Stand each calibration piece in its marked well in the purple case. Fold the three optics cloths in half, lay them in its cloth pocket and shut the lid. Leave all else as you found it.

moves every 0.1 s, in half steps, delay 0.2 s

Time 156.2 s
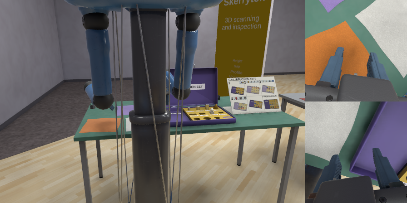C517 R515618619500600500575500566056e538573544 L422619610540576551579500439043e438574509

B496554499
B495552500
B495551500
B496549499
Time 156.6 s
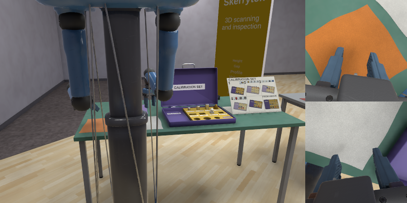C517 R491618614500600500575500566056e514573539 L398619604540576551579500438043e414574504

B496546499
B496544500
B497542500
B497538499
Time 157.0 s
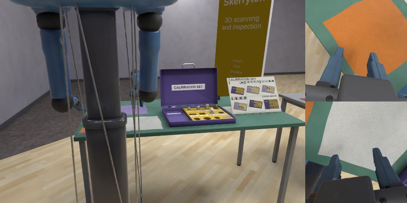C517 R470618609500600500575500566056e493573533 L377619600540576551579500438043e392574499

B497536499
B497533500
B498530500
B498526499
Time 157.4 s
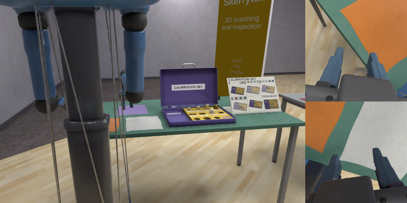C517 R454618605500600500575500566056e476573530 L361619596540576551579500438043e375574495

B498523499
B498519500
B498516500
B499512500
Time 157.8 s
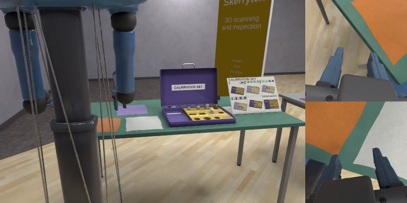C517 R443618603500600500575500566056e464573527 L350619594540576551579500438043e363574493

B499509500
B500505500
hold
B500502498
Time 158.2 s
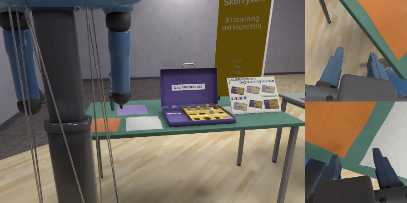C517 R438618601500600500575500566056e458573526 L345619592540576551579500438043e358574491

B500506495
B500509493
B500512490
B501516487
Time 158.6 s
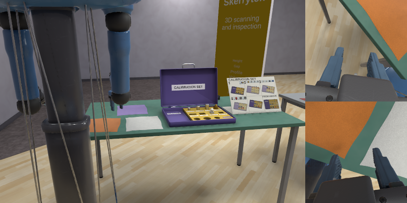C517 R438618601499600500576501565056e457573525 L345619593540577550578500437043e356574492

B501519484
B501522482
B501525479
B501528476
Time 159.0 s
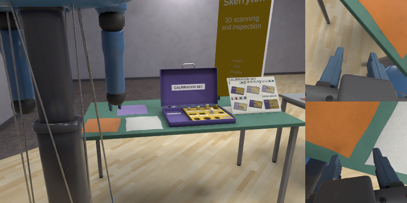C517 R435618599500600500579500562056e452573523 L342619595543576548575500434043e350574493

B501531474
B502534472
B502536469
B502539467
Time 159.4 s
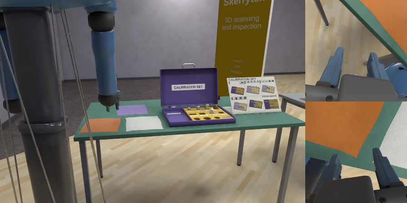C517 R431618596500600500583500556056e442573518 L338619599546576545570500429043e338574496

B502542465
B503545463
B503547461
B503549459
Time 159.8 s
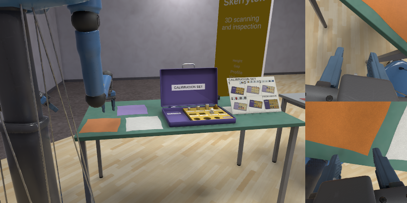C517 R425618592500600500589500546056e428573514 L332619605551576540562500422043e323574503

B503550457
B504553455
B504555454
B504556453
